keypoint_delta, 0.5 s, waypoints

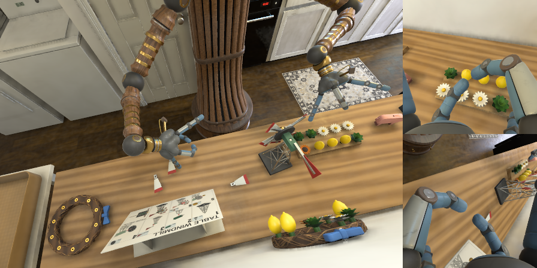R -114 800 369, 69 66 30, 56 -24 -79, 21, tips 0 -20 163, 146 0 158, 0 21 163, -146 0 158. L 592 745 489, 39 38 -83, -52 -65 -55, 13, tips 0 16 163, 146 0 158, 0 -16 163, -146 0 158. Base. Camera 1754, -8 88 46, 100 9 0

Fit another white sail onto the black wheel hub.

R479498499414559464447552492t500500500i500500500m500500500r500500500 L500500500498497498502503503t500499500i500500500r500500500 B500500500
